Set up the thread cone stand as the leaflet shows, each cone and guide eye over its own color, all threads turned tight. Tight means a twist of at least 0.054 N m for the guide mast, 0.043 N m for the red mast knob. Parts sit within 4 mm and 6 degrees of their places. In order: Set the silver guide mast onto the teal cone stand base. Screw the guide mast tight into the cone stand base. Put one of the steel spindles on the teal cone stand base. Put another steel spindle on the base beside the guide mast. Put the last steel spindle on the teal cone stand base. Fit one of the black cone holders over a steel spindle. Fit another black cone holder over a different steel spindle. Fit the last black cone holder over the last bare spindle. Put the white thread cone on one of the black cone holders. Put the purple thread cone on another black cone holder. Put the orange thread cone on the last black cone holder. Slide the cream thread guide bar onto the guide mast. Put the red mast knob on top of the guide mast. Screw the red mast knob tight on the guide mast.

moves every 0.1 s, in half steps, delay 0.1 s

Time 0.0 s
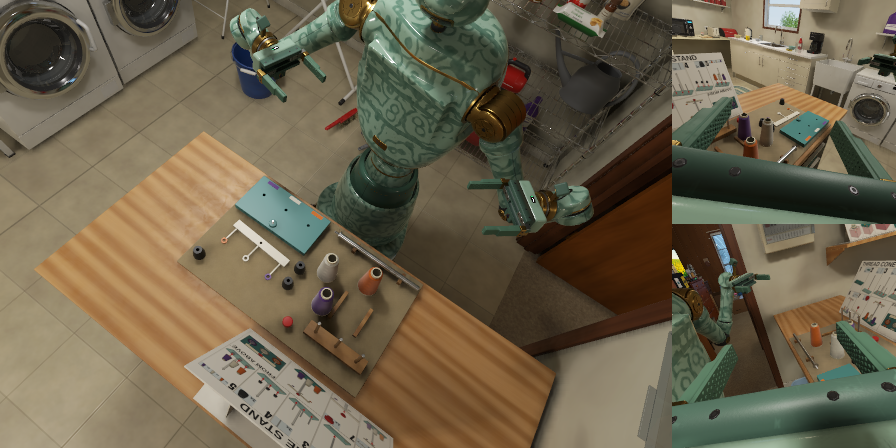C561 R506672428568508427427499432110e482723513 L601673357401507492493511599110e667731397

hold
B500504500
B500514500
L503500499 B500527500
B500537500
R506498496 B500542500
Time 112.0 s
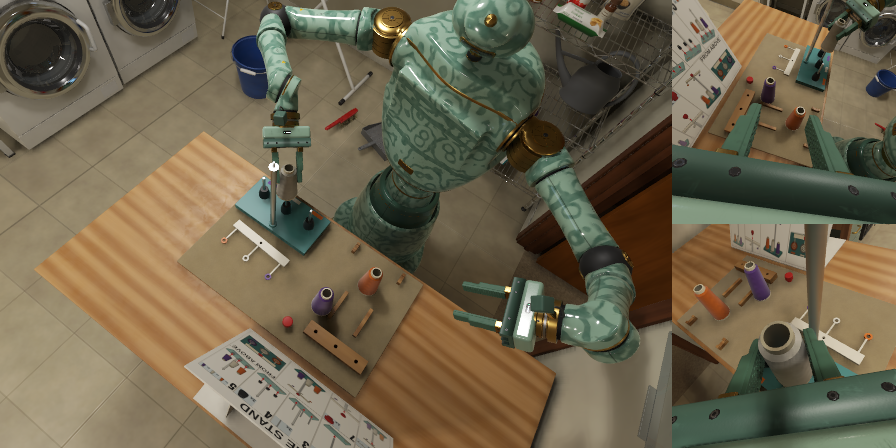C561 R500705383513558420401500483042e483681498 L582669304426557535543500591050e668673328

R501520503
R502534501
R500546500501502498500e502512501
R502556501
R501558503
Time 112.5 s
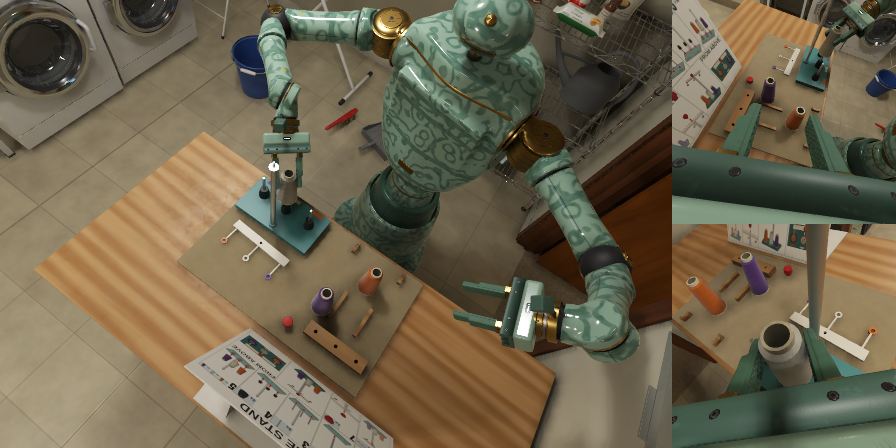C561 R500712383513558420401500484042e483684499 L582669304426557535543500591050e668673328

R501558503
R501554503
R502542501
R502530501
R501518503
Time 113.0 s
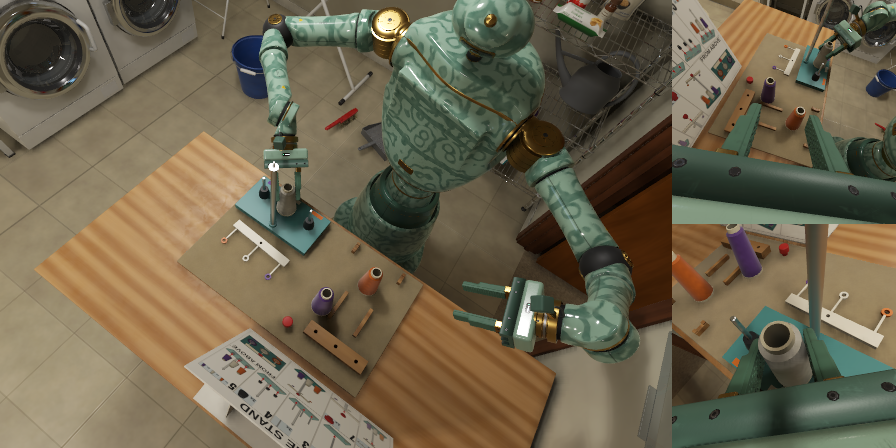C561 R500727383513558420401501484042e484690499 L582669304426557535543500591050e668673328

R499508502
hold
R500502500502500501520
hold
hold
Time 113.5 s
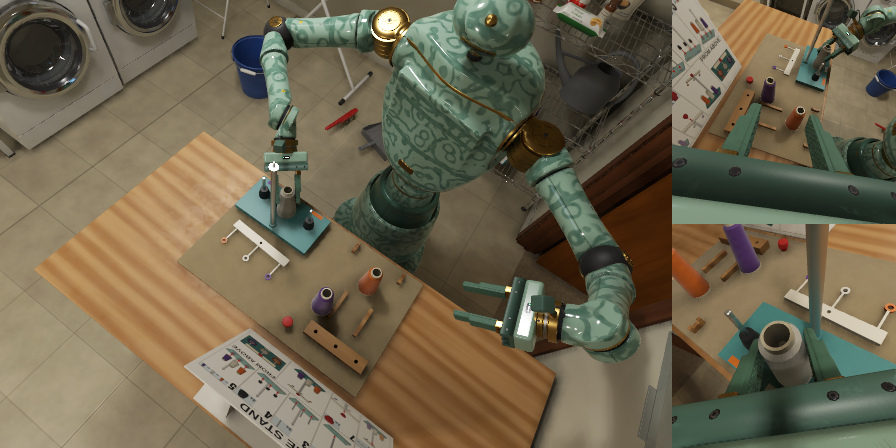C561 R500729384513558420401501484050e485691499 L582669304426557535543500591050e668673328

hold
hold
hold
R500490506
R500476513
R501454520
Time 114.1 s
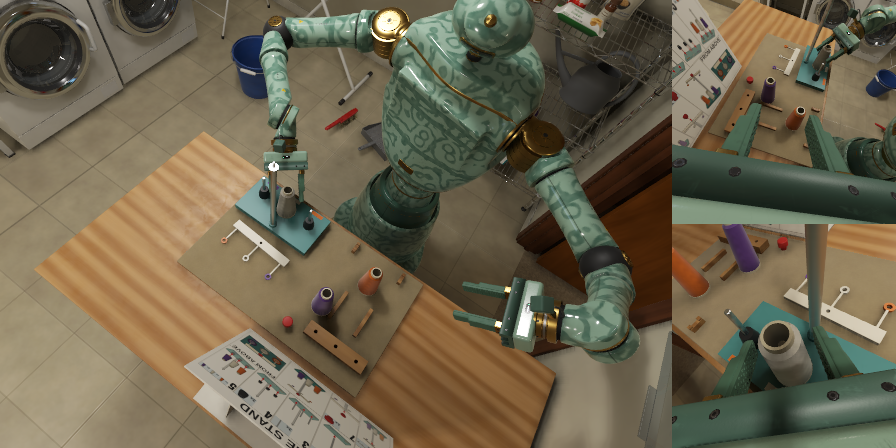C561 R500728384513559420401501484062e485691499 L582669304426557535543500591050e668673328

R508438520
R524432505
R540430479498498499500
R554444446e489484432
R563460417
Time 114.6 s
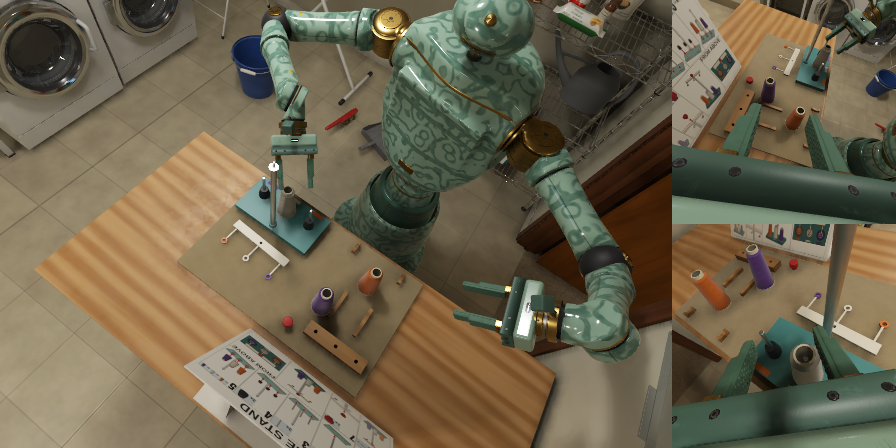C561 R506712384514558420401501484062e483685500 L582669304426557535543500591050e668673328

R564476398
R561490388
R556502384
R549508380497500501500
R539520378e547508385
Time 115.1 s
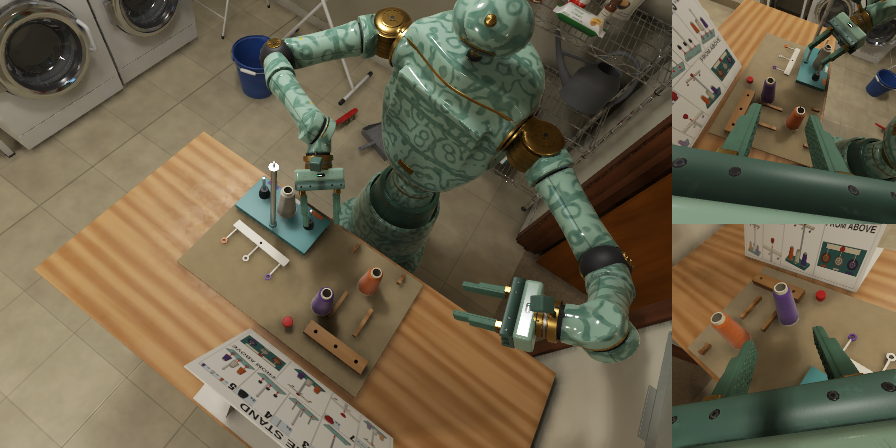C561 R522708355514558420401501483062e486686468 L582669304426557535543500591050e668673328

R530530381
R517536391
R506542408
R496536437
R491526462
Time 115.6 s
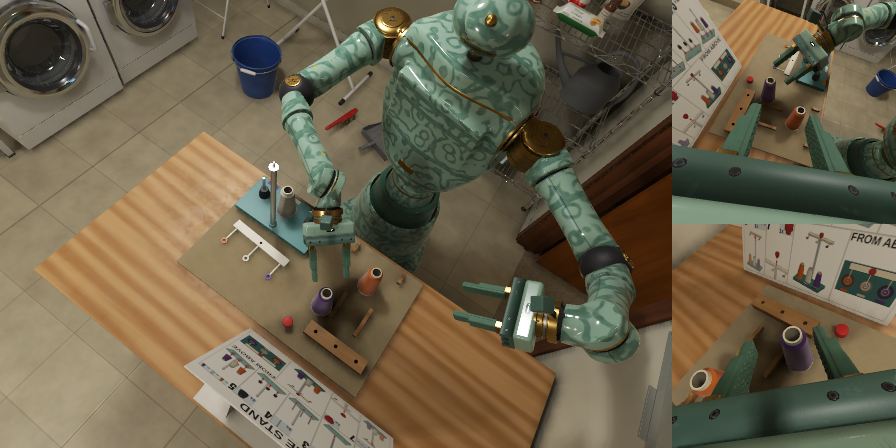C561 R528717326514558420401501483062e500688441 L582669303426557535542500591050e668673328

R493514485
R497504497
hold
hold
R501510498
R500524494
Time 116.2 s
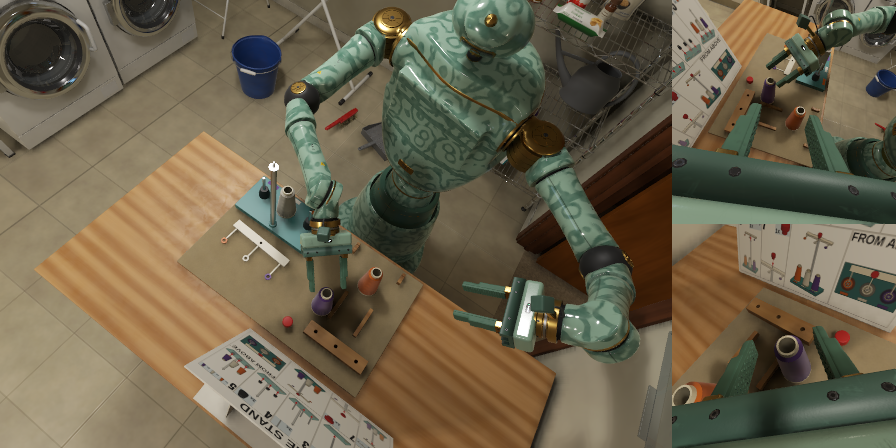C561 R527719322514558419401500483062e504690437 L582669304426557535543500591050e668673328

R502540490
R501550485
R503550486500502500500
R502542488
R502528494
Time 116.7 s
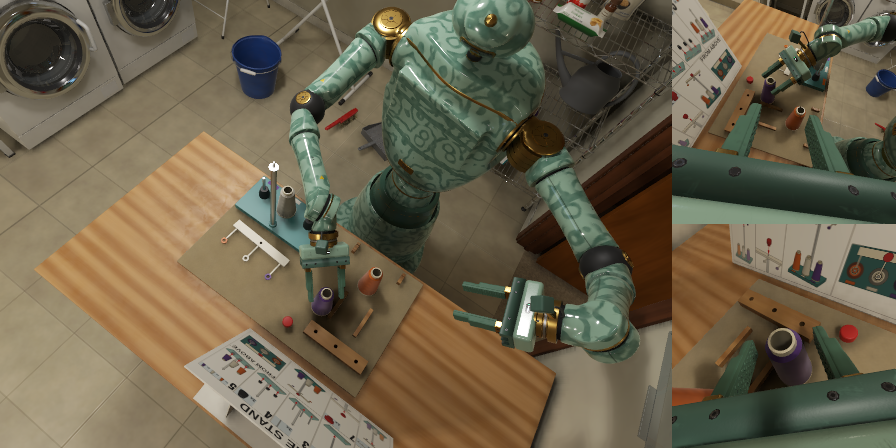C561 R527730319514558419401501484062e509695434 L582669304426557535542500591050e668673328

R499514497
hold
hold
R502498501500500500476
hold
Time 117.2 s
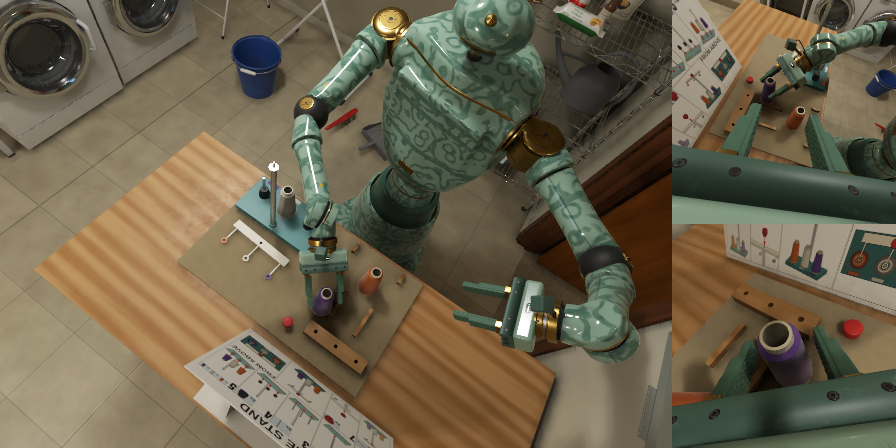C561 R527734318513558419401501484062e511697434 L582669304426557535543500591050e668673328

hold
hold
hold
R500498500500500500494
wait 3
R502490505
R505478510
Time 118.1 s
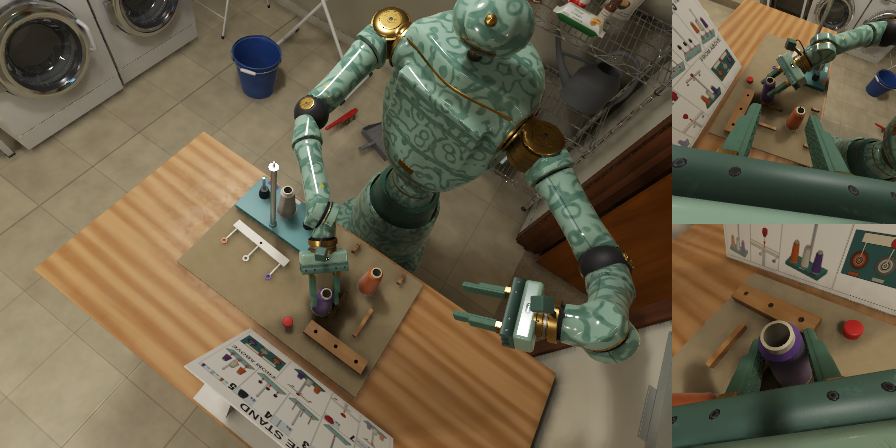C561 R527734318513558419401501484042e511697433 L582669304426557535543500591050e668673328

R507460526500496500500
R509444544500494500500
R507432567498492499500
R502430586500490500500
R491434599500488500500
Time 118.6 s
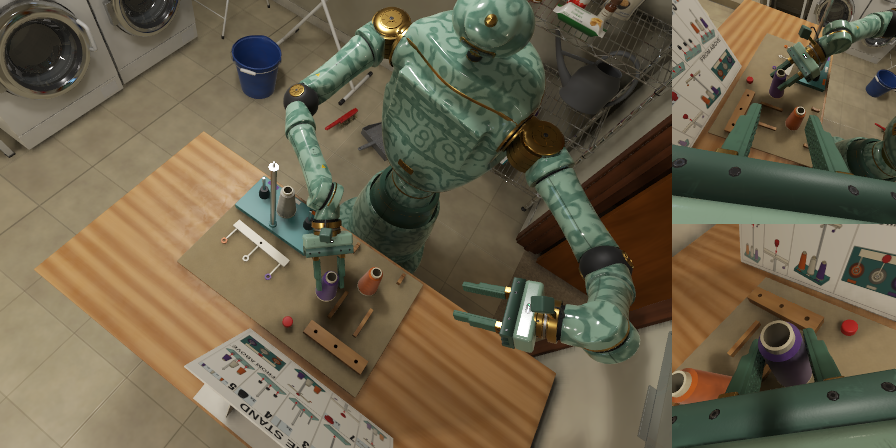C561 R529723327516557420402500481042e502693441 L582669303426557535543500590050e668673328

R480442604501486498500
R472448605501486498500
R464450608500486500500
R459456609500486500500
R454458607500486500500
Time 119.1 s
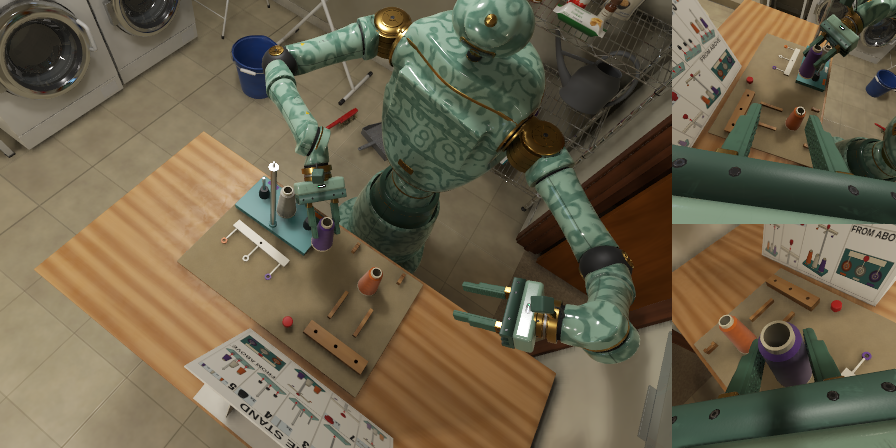C561 R523707355525557422405500470042e486686465 L582669304426557535543500590050e668673328

R449464603502486501500
R443470602502486501500
R433476599500488500500
R425484592500488500500
R417498574500488500500
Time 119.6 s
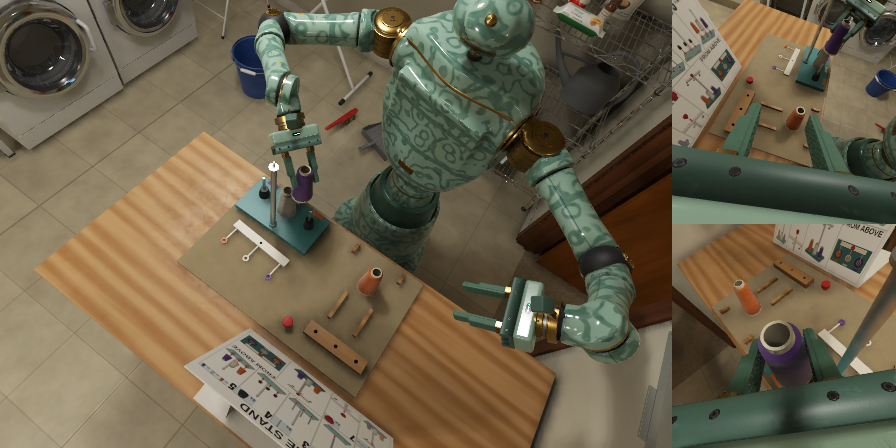C561 R508699382533557425409500459042e482681494 L582669304426557535543500591050e668673328

R411512554501488498500
R420524530500492500500
R437528515500494500500
R462524505
R483516500
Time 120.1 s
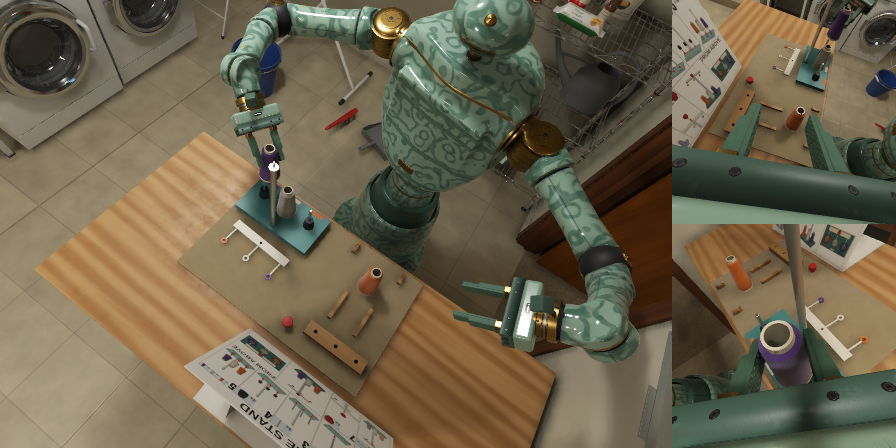C561 R489701394540557428413500451042e483682503 L582669304426557535542500591050e668673328

R494508500
hold
hold
R502498501
R502500501
R502506501
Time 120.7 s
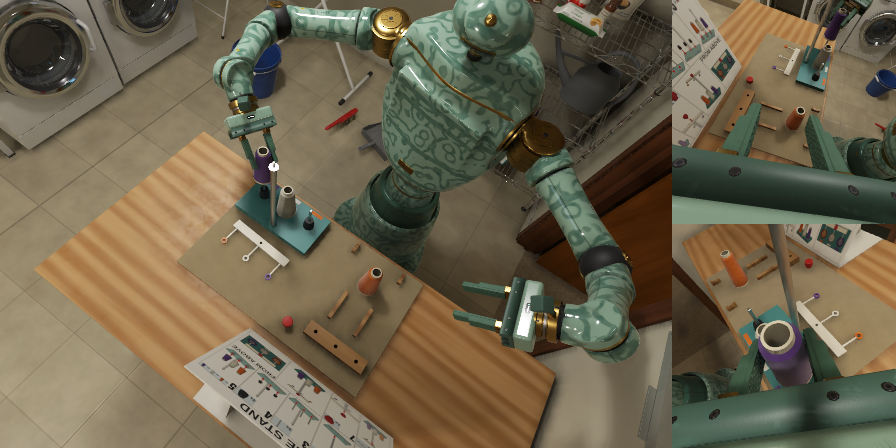C561 R485704394541557429413500451042e483683502 L582669304426557535543500591050e668673328

R501518503
R501534503e502506505
R499548502
R499554502
R501558503
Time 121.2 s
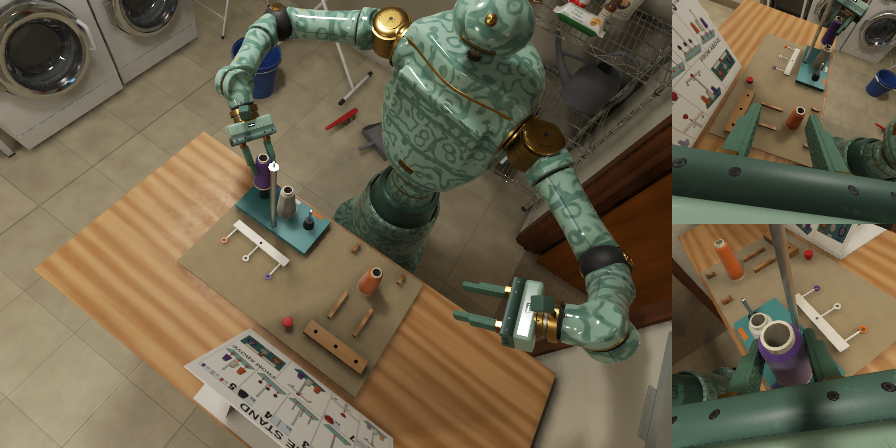C561 R485713395541557429413500450042e484685502 L582669304426557535543500591050e668673328

R501558503
R501554503
R502544501
R502532501
R502518501
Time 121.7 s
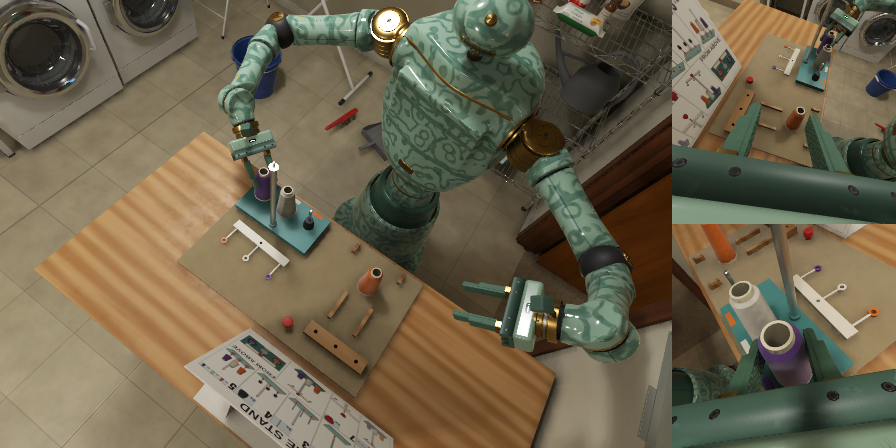C561 R485727395541557429413500451042e485691502 L582669304426557535543500591050e668673328

R499506502
R499502502
R499502502500500500520
hold
R502500501
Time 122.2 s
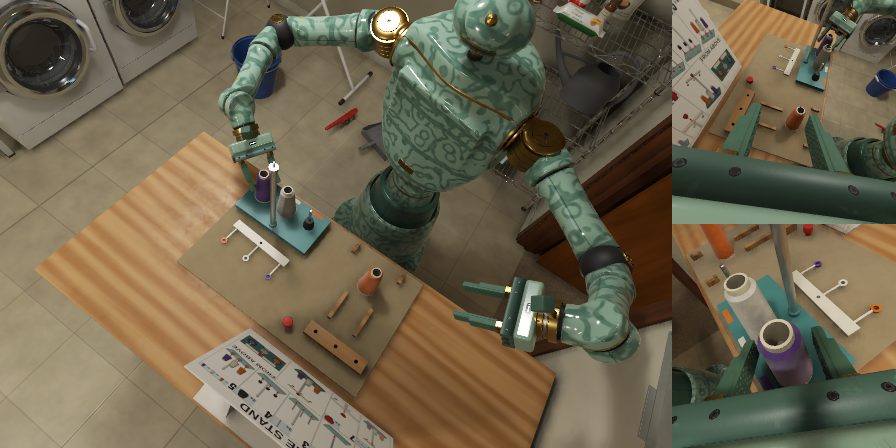C561 R485729395541557429413500451062e486692502 L582669304426557535543500591050e668673328

hold
hold
hold
R499492504 L500500506500502500512
R495482509 L498504516500504500500
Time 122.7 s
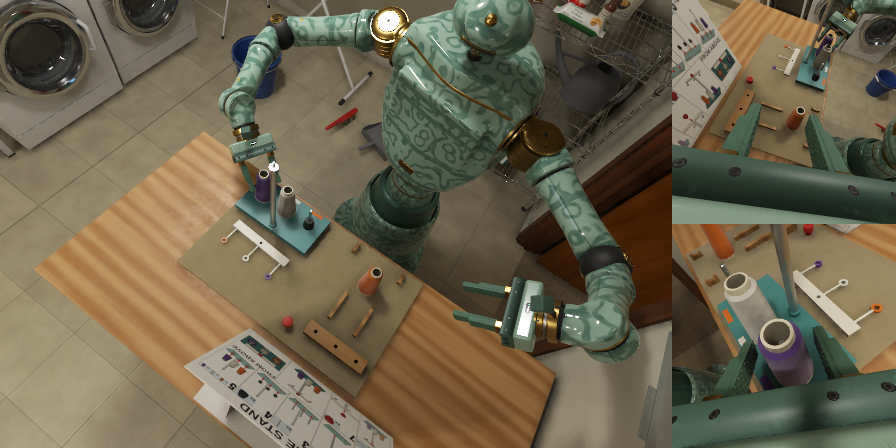C561 R485729395541557429413500451062e486692502 L582669304426557535543500591050e668673328

R492466516 L489520530500508500500
R487456523500502500500 L478542543500514500500
R479452535500504500500 L467566554500518500500
R472456545500506500500 L459584559500518500500
R464470555502508501500 L454596560500518500500
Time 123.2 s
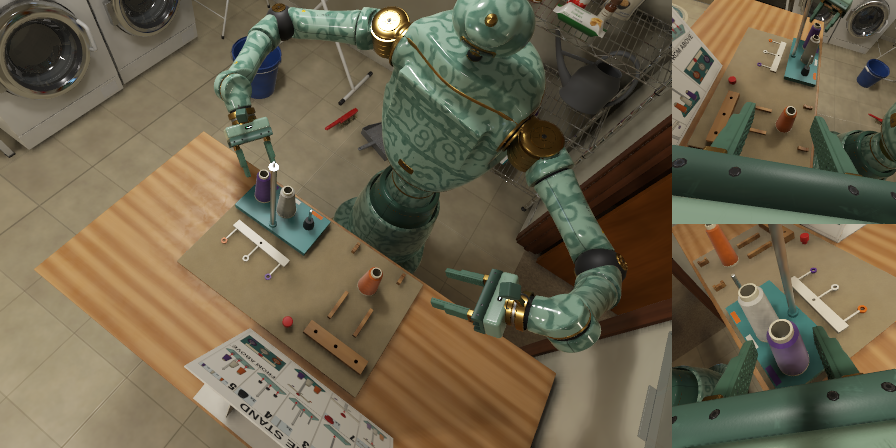C561 R481719401539557428412500453062e486688507 L576681314430558543553500585062e669677328

R464486557500508500500 L455596558502520501500
R471496545500508500500 L456598556500520500500
R481502529 L458598555500518500500
R493502514500502500500 L463590548500516500500
L468582541500514500500
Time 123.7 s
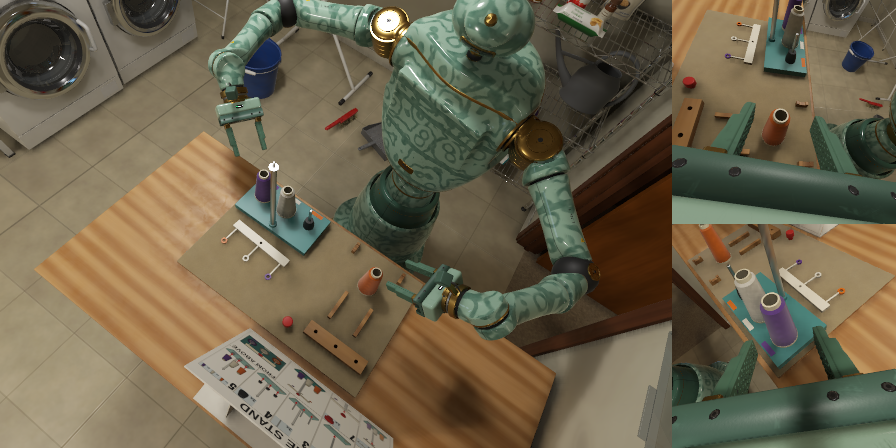C561 R474717413534557426409500458062e488684517 L563707329439557555567500574062e663689329

L476558530500508500500
L485538518500504500500
L495518509
hold
R500500500
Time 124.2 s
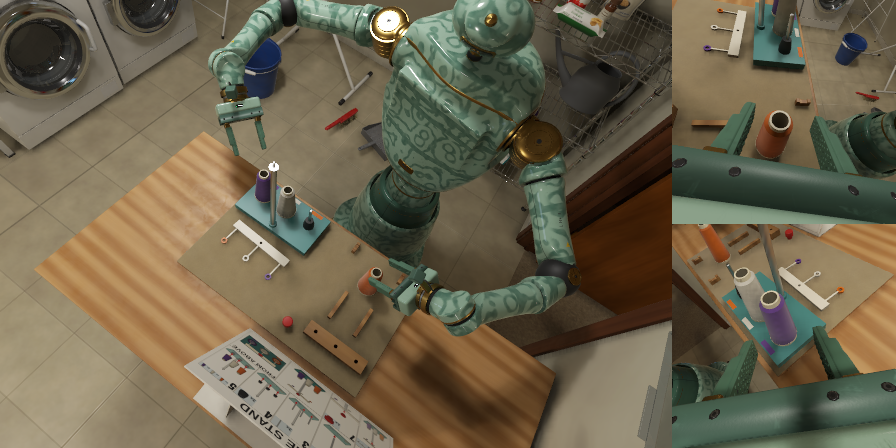C561 R474717413534557426409500458062e488684518 L558720335442557558571500570062e657695329

hold
L500500500
L497508501
L496520505
L493536508
L489550511
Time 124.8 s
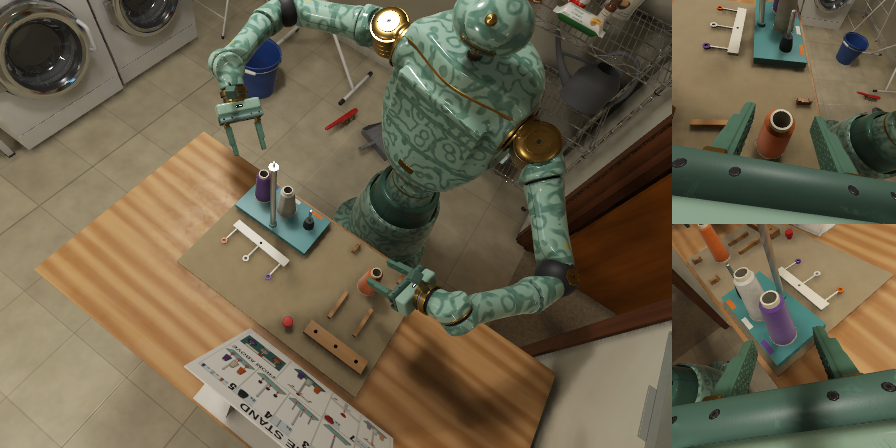C561 R474717413534557426409500458062e488684518 L558723336442557558571500570062e657696330

L488550510499500502500
L490542509
L493526506
L498514506
L499506502
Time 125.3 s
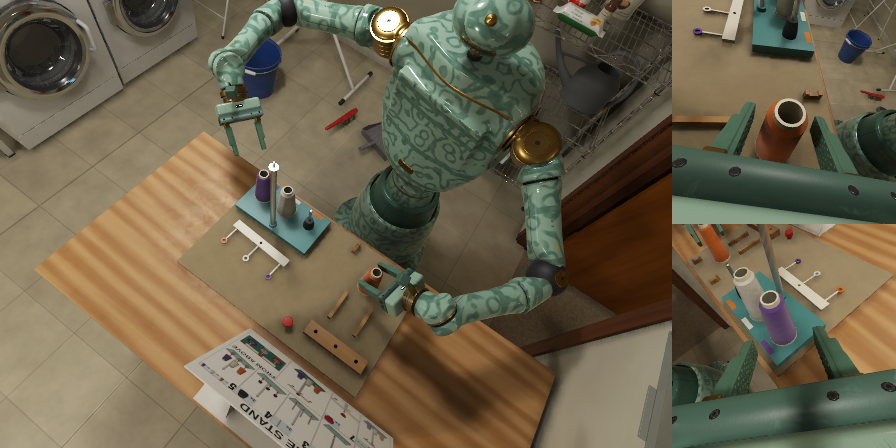C561 R474717413534557426409500458062e488684518 L555733338442557558571500570062e655702331

hold
hold
L502498501500500500476
hold
hold
hold
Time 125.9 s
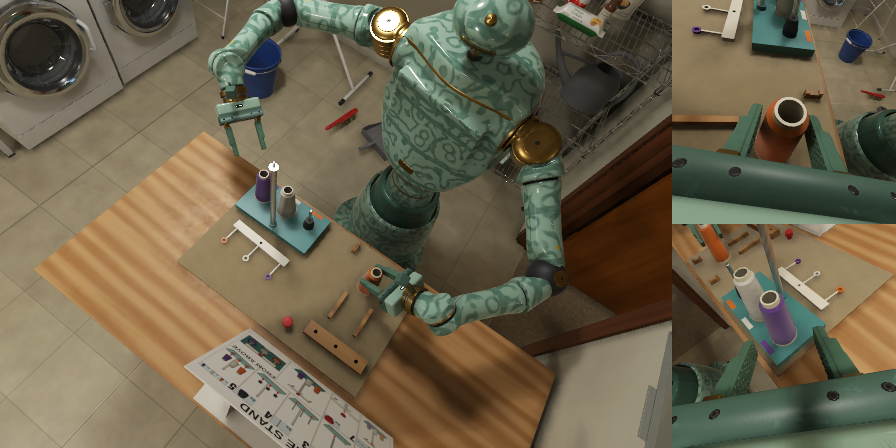C561 R474717413534557426409500458062e488684518 L555734338442557558571500570042e655702332

hold
L500498500500500500495
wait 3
L499488502
L496474505500498500500
L487450512500496500500
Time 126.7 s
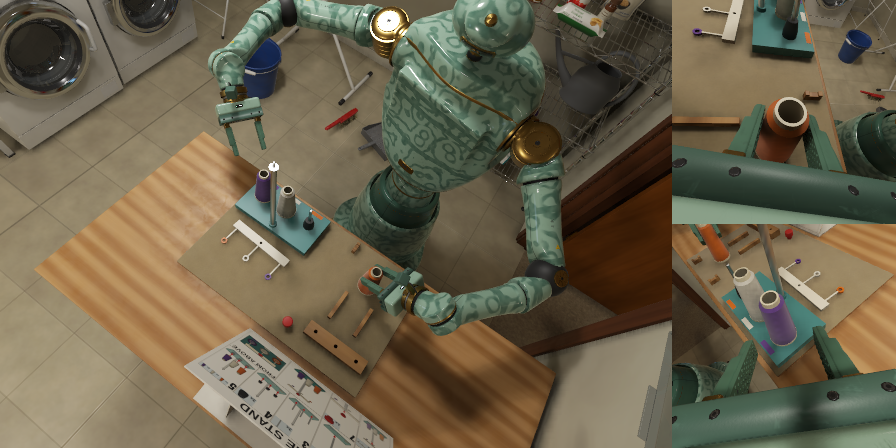C561 R474717413534557426409500458062e488684518 L555732338442557558571500570042e655702331

L476430525500492500500
L457418540500488500500
L444414554500484500500
L431418564500482500500
L424426572500480500500
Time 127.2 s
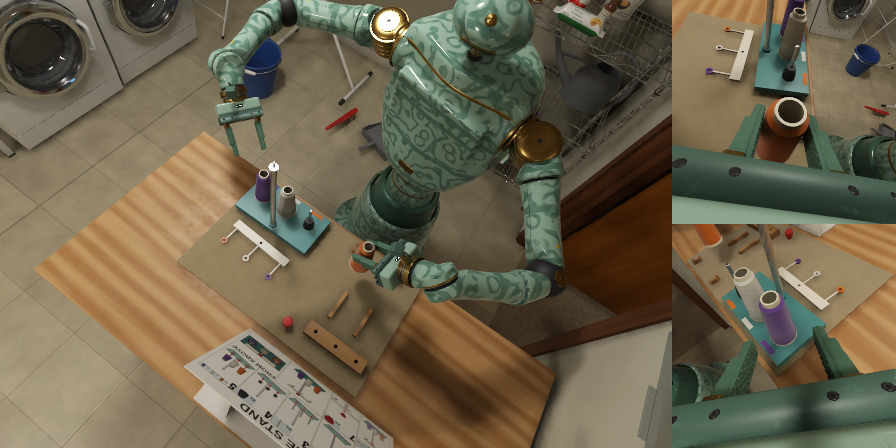C561 R474717413534557426409500458062e488684518 L544713348436558551563500578042e650697329

L421438575502480501500
L418448576502482501500
L416466577500482500500
L421484575499482502500
L436506564499486502500
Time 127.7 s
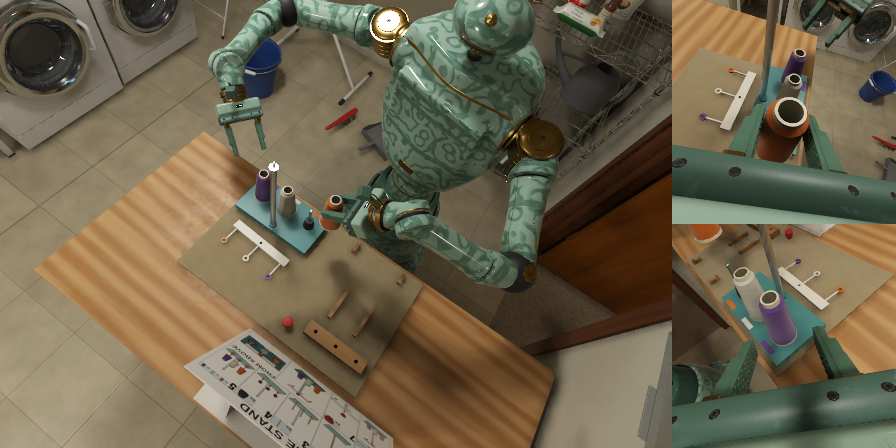C561 R474717413534557426409500458062e488684518 L524700366430558541550500586042e629694329

L453522545500490500500
L474526524500494500500
L490522509
L499512502
hold
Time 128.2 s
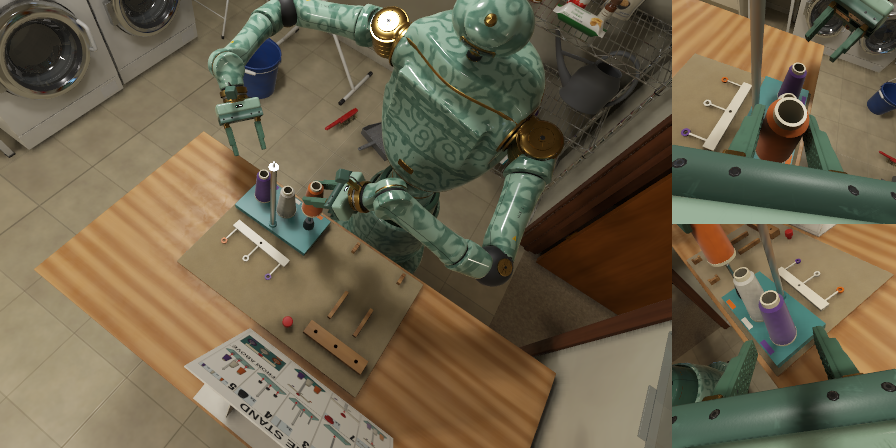C561 R474717413534557426409500458062e488684518 L512704376426557535543500590042e617696334

hold
hold
L500508500
L500518500
L500534500502498501500
L502546501
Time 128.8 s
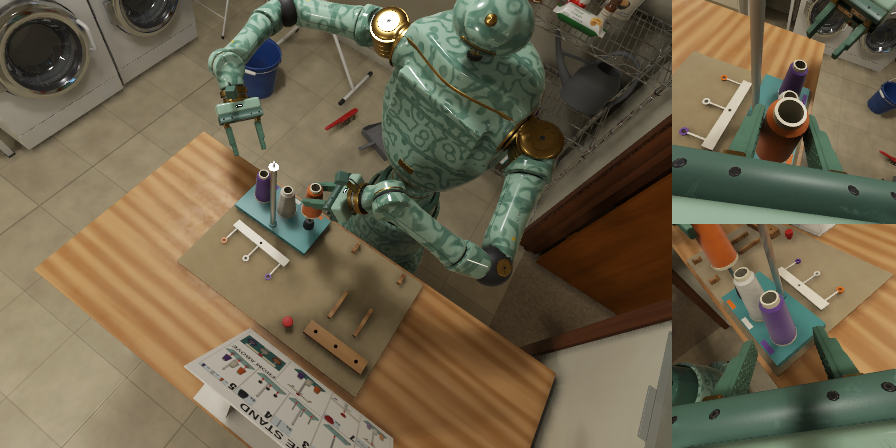C561 R474717413534557426409500458062e488684518 L512707376426557535543500590042e618697334

L502554501499500502500
L500558500
L500556500
L502552501
L502542501
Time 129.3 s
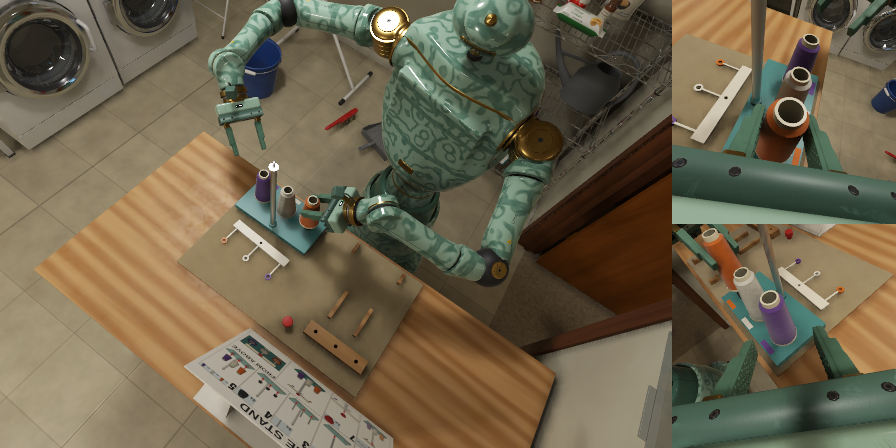C561 R474717413534557426409500458062e488684518 L512721376425557535543501590042e621705337

L502530501
L501518503
L502508501
L502502501
L500500500500500500520
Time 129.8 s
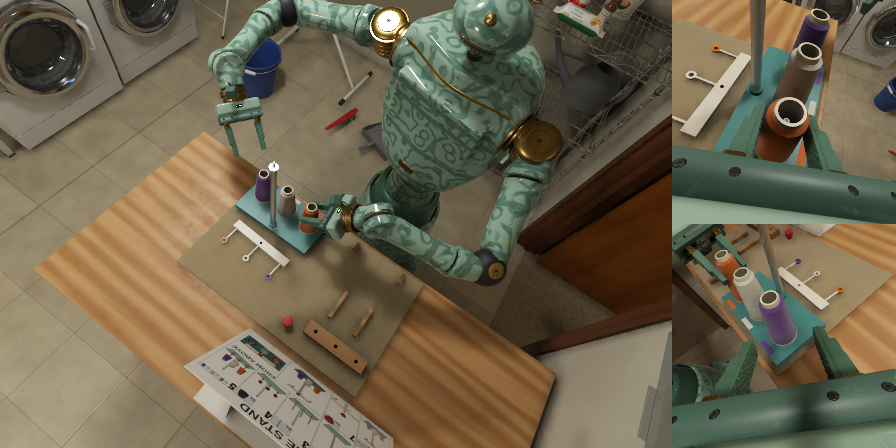C561 R474717413534557426409500458062e488684518 L512729376426557535543501590042e622709338

hold
hold
hold
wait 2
L507490498
L513478494
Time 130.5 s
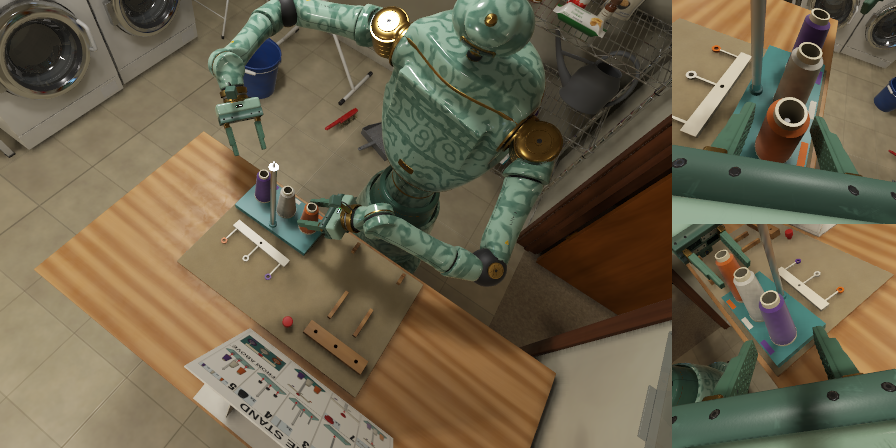C561 R474717413534557426409500458062e488684518 L512729376426557535543500590062e622709338

L525460490499500497500
L539448482496502492500
L560450471492504486500
L580466462485508477500
L600496450478512466500
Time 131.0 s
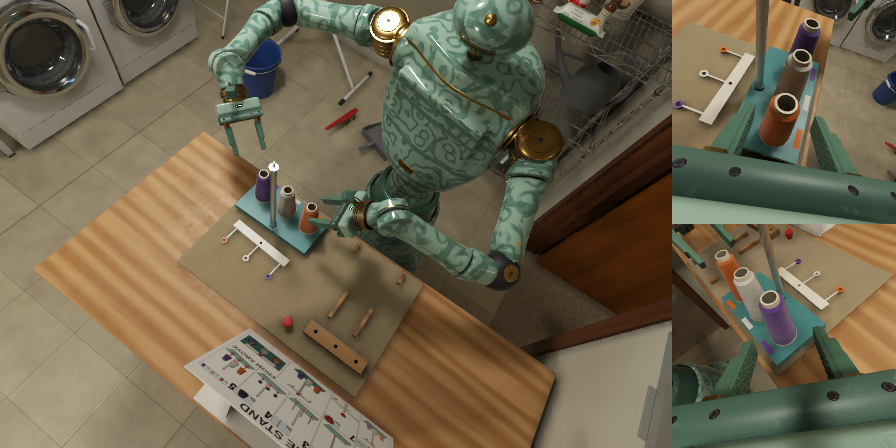C561 R474717413534557425409500458062e488684518 L521719372429562534544501590062e627701333

L608526444477514459480
L612552441474514454500
L604570445474514454500
L590582454475514459500
L571582465479512464500
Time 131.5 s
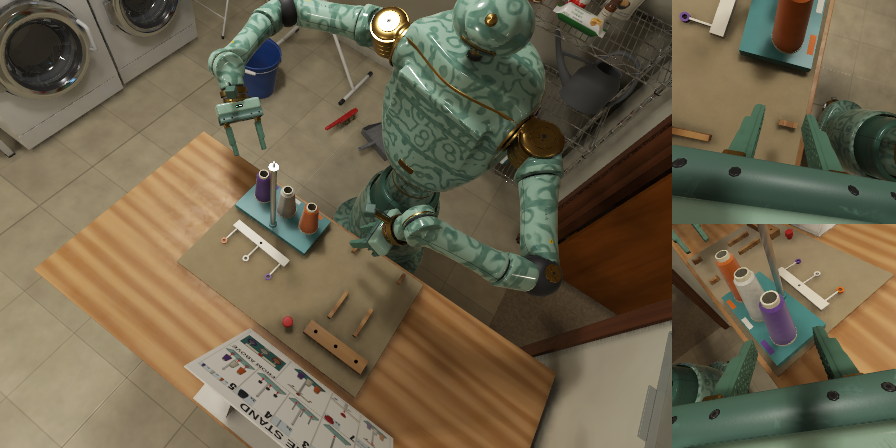C561 R474717413534557425409500458062e488684518 L548727358460588524555502584042e640687326

L544564478486508475500
L524544488491504484500
L510522497
hold
L502500501
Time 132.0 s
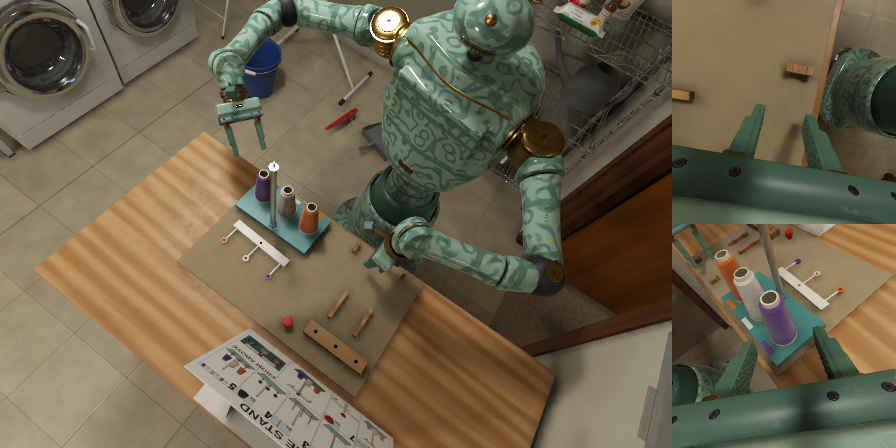C561 R474717413534557426409500458062e488684518 L559742352479597516560500580042e641687326

hold
hold
B502498500
B504495500
B508492500
B511489500
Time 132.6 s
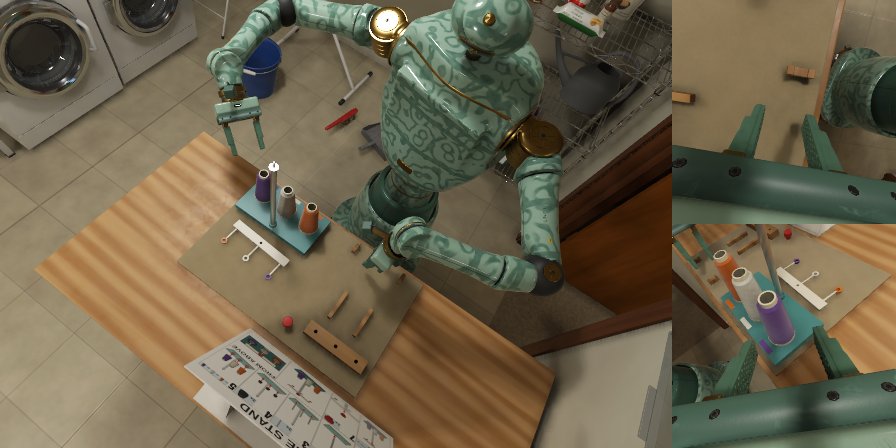C561 R472717413534557426409500458062e487684518 L558742353479597515560500580042e640687326

B514485500
B516482500
L499498502 B519479500
B521477500
B523476500
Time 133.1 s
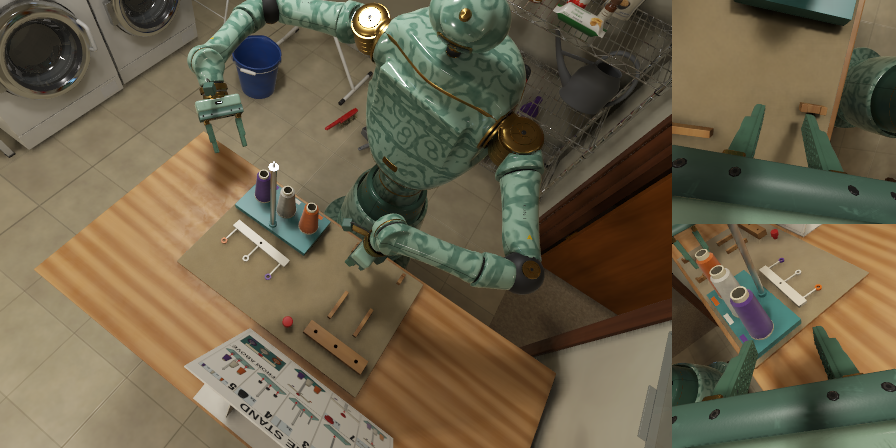C561 R459717414534557425409500458062e475684518 L545742353479597515560500580042e628687327

B525474500
B526473500
B526472500
B526472500
B525472500
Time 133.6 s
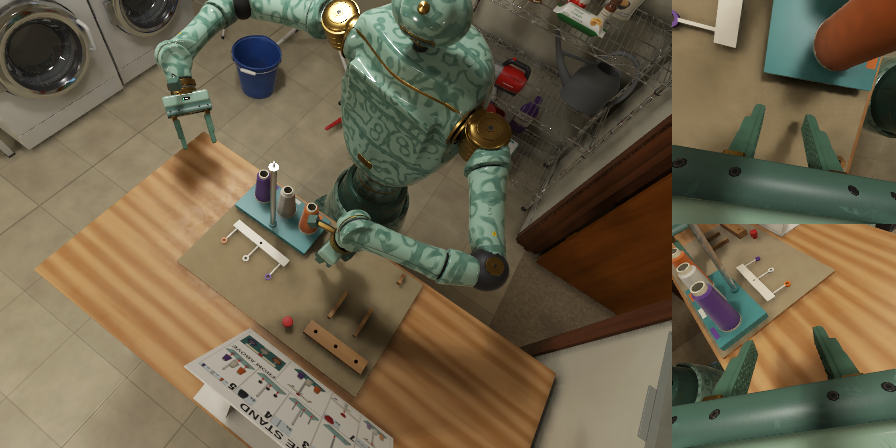C561 R439717414534557426409500458062e456684519 L524742354479597515560500580042e608687327

B525473500
B525473500
B523475500
B521477500
B520479500
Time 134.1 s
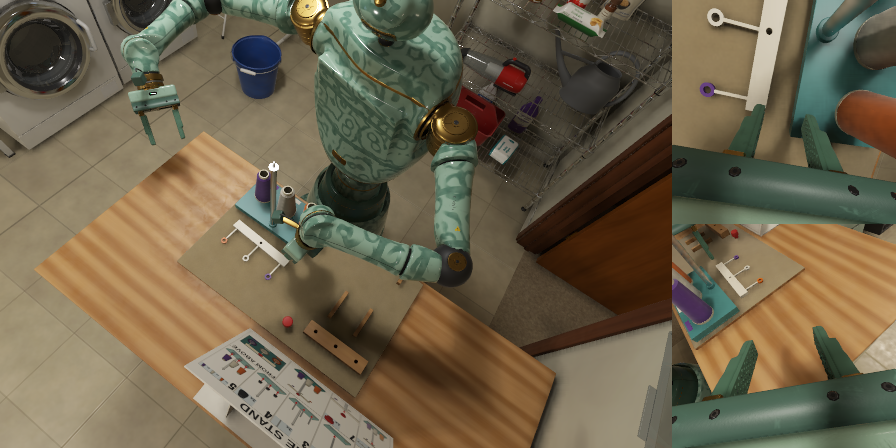C561 R419717415534557426409500458062e436684520 L505742355480597515560500580042e588687328

B517482500
B515485500
B512487500
B509490500
B505494500
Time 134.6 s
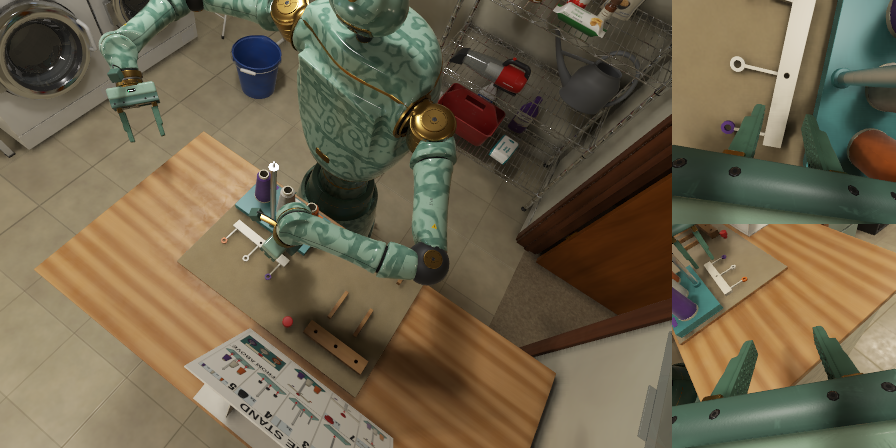C561 R408717415534557426409500458062e423684520 L493742355479597516560500580042e575687329

hold
hold
hold
hold
hold
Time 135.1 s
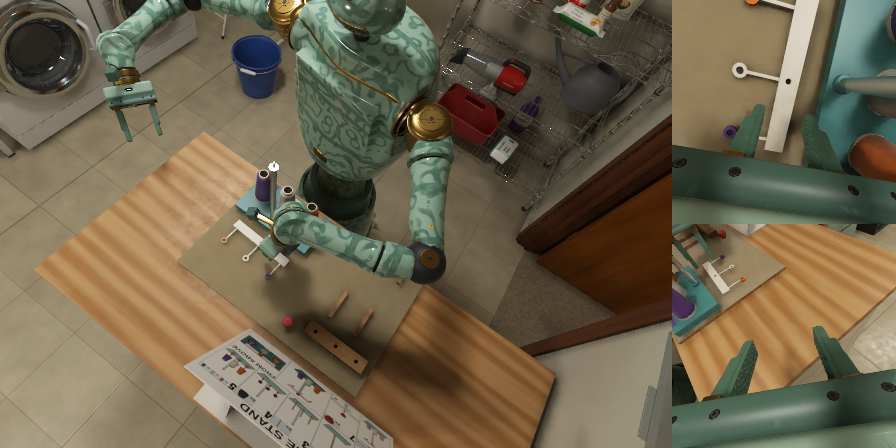C561 R407717416534557426409500458062e421684520 L492742355479597515560500580042e573687329

L497506501
L497516503
L493524506
L492526505
L492522505
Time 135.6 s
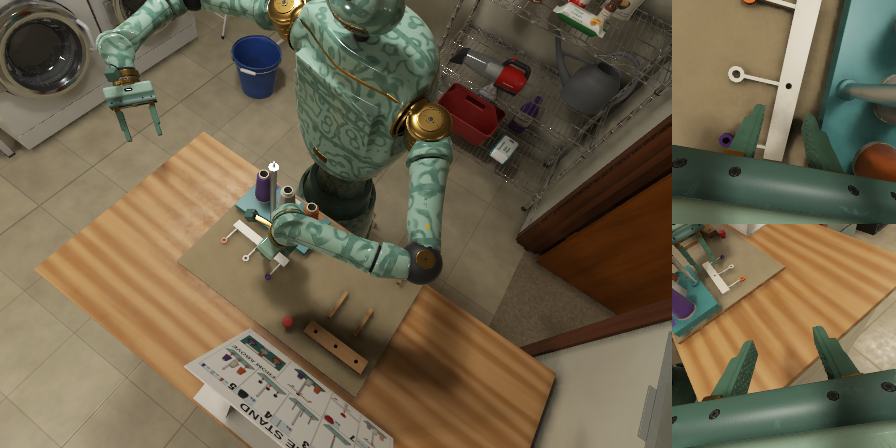C561 R406717416534557426409500458062e421684520 L491746356480597516560500580042e572688329

L496514505
hold
L500500500
L500498500499500502474
hold
hold
